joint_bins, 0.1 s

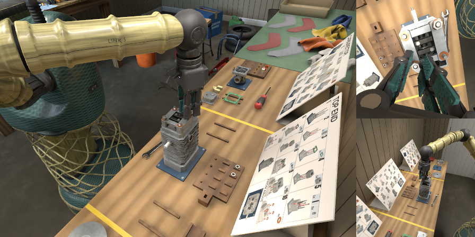R joints 136 39 56 100 -57 -84 8, 723 -189 238, 0 0 -100, -65 76 0, 21. Torso joints 465. Base. Camera 877 -678 655, -27 70 -66, 94 33 -4

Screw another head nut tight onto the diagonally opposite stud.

123 130 134 128 125 125 88 48 128 128 128 128
